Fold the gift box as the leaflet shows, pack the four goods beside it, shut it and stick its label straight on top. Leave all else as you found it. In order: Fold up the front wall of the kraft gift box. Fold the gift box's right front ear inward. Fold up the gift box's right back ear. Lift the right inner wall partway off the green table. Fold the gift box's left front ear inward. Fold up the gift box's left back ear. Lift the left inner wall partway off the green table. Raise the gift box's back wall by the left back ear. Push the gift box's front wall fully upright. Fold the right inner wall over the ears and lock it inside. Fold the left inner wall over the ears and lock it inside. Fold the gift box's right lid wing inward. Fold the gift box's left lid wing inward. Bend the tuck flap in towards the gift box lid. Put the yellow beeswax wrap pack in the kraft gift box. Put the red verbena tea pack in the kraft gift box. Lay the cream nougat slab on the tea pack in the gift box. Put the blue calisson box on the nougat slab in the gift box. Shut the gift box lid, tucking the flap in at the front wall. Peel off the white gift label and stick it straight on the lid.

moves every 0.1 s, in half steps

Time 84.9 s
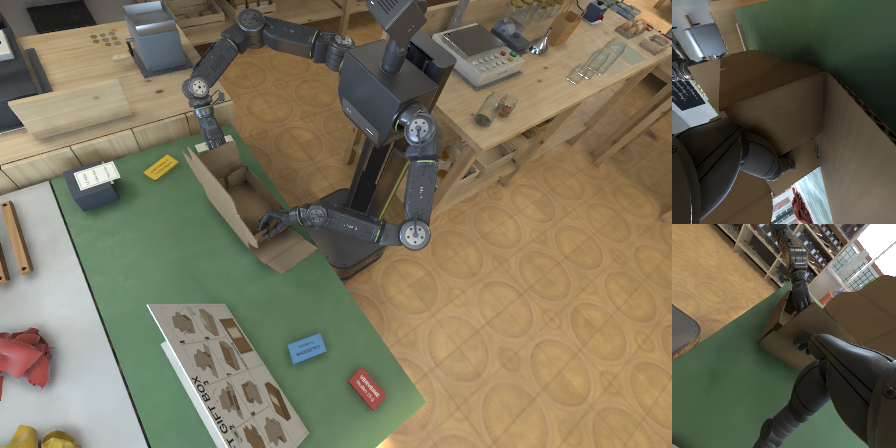C557 R436736464504600494554493416080t512469589i518609590m503610592r489611588l474605570e457673543 L482748388438551440566492425000t511469604i519458604m507460605r489462602l476460592e595715379

R527472443492486496500t500511509i500488509m500489509r500487509l502490511e493492458
R531472437492486494500t500510508i500489509m500488509r500487509l502490510
R535476435492486494500i500488508m500488508r500488508l501489509
R537482435492486494500t500504502i500487507m500488505r500488506l500490508
R537488435492486494500t500504502i500485504m500487503r500487503l500490506
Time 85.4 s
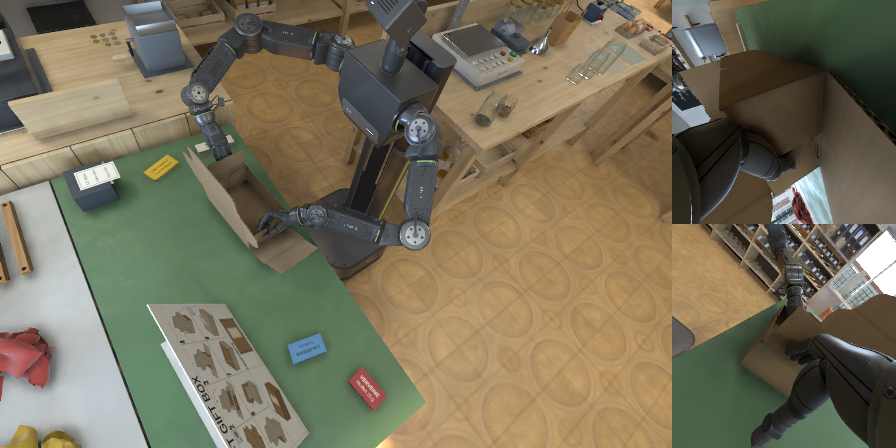C557 R442731451509599489562486423080t512482599i518589604m504589605r489591602l476589585e456672535 L482748388438551440566492425000t511469604i519458604m507460605r489462602l476460592e595715379

R537494437492486492500t500506503i500487502m500487501r500487501l500490506
R537502439490488492500t500508504i500490500m500488500r500488500l501491504
R539510441488492490500t500507504i499491500m500489500r500487500l500489503
R537520447488494488500t500510503m500495500r500489500l500490502e503546468
R531528455486498488500t500511502i500498500m500496500r500495500e503556474
